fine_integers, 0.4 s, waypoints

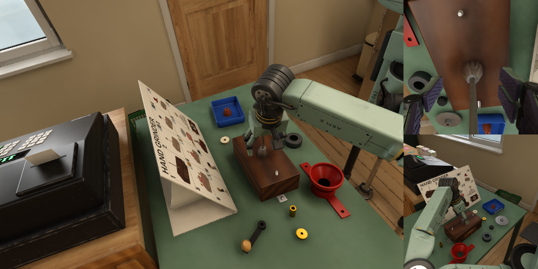R 608 -129 122, -9 -23 -97, 93 -36 0, 76. Base. Camera 915 273 672, -23 -69 -69, -87 46 -17
60761,-12918,12228,24573,16861,-3086,7579,0,0,0

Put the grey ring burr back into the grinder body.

56945,-14065,17915,29804,7708,-2849,7601,0,1,-1
